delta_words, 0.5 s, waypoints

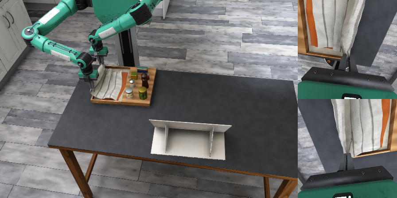R -430 1260 1281, 0 100 0, 99 0 -16, 2. L -393 1261 1501, 1 100 0, -99 1 15, 9. Base. Camera 1363, -4 74 67, 100 6 0

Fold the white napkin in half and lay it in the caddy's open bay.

R right 2 up 1 tipaway 0 close 1 L right 1 near 1 tipaway 0 close 4 B500500500
